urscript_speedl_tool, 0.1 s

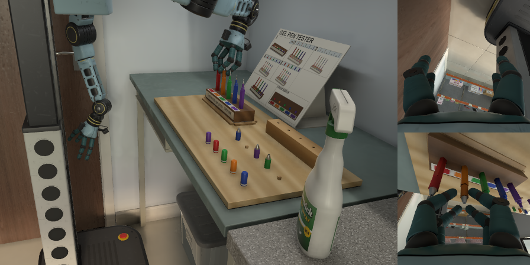R 92 262 1159, -33 91 -27, 64 1 -77, 19, tips 18 -19 131, 19 16 131, -19 11 131, -19 -11 131. L -499 680 1344, -51 86 -9, 55 25 -79, 112, tips 19 66 131, 19 -66 131, -19 -66 131, -19 66 131. Base. Camera 1323, 2 40 92, 100 -5 0

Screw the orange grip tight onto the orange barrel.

speedl(in_tool([0.000, 0.024, -0.001, -0.84, 0.02, -1.82]), a=5) # right
rq_move(211) # right
set_thumb([0.000, 0.000, 0.000]) # right
set_index([0.000, 0.000, 0.000]) # right
set_middle([0.000, 0.000, 0.000]) # right
set_ring([0.000, 0.000, 0.000]) # right
speedl(in_tool([0.000, 0.000, 0.000, 0.00, 0.00, 0.00]), a=5) # left
rq_move(0) # left
set_thumb([0.000, 0.000, 0.000]) # left
set_index([0.000, 0.000, 0.000]) # left
set_middle([0.000, 0.000, 0.000]) # left
set_ring([0.000, 0.000, 0.000]) # left
set_base([0.000, 0.000, 0.00])
